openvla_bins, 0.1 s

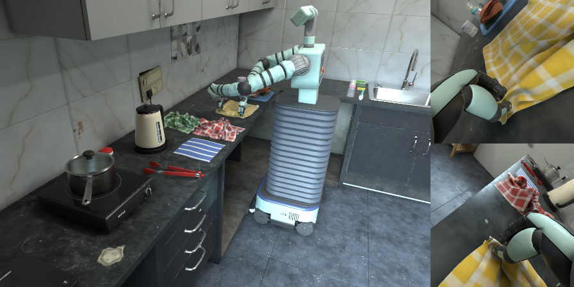R 179 -192 2078, -2 89 45, -48 38 -79, 1, tips 13 35 103, 16 49 105, 3 48 104. L 30 -221 2147, -2 89 45, -28 43 -86, 0, tips 14 -36 101, 19 -48 104, 3 -49 103. Base. Camera 1597, 2 -89 -45

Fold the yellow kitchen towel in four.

128 128 128 128 128 128 0 128 128 128 128 128 128 128 128 128 128 128 128 128 128 128 0 128 128 128 128 128 128 128 128 128 128 128 128
